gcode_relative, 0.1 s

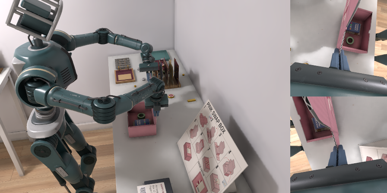R 540 -123 179, 0 26 -97, 100 0 0, 2. L 542 178 175, 0 -55 -84, -100 0 0, 2. Base. Camera 431 -1210 1027, 4 83 -56, 99 -9 -6

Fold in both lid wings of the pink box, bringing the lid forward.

T1 G91 G1 X-3.5 Y0.2 Z0.0 A0.2 B-0.1 C-3.7 S1.0
T2 G91 G1 X-3.3 Y-0.2 Z0.0 A0.0 B0.0 C3.7 S0.3
